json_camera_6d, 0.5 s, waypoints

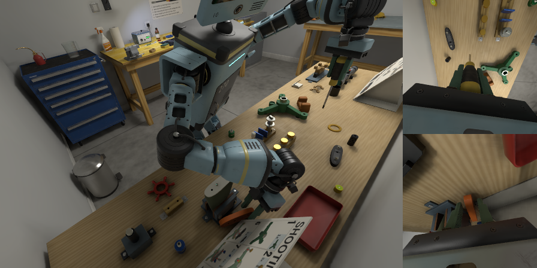R 155 252 595, -39 80 45, 36 58 -73, 34. L 483 -211 650, 9 76 64, -52 -51 68, 29. Base. Camera 619, -9 -76 -65
{"right": {"position": [0.155, 0.252, 0.595], "rotation": [0.851, 0.122, 0.510, 0.355, 0.581, -0.732], "gripper": 0.034}, "left": {"position": [0.483, -0.211, 0.650], "rotation": [-0.847, 0.397, -0.353, -0.523, -0.513, 0.680], "gripper": 0.029}, "base": [0.000, 0.000, 0.000]}

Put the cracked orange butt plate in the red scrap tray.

{"right": {"position": [0.155, 0.252, 0.595], "rotation": [0.852, 0.121, 0.510, 0.356, 0.581, -0.732], "gripper": 0.007}, "left": {"position": [0.483, -0.212, 0.650], "rotation": [-0.847, 0.397, -0.353, -0.523, -0.513, 0.680], "gripper": 0.000}, "base": [0.000, 0.000, 0.000]}
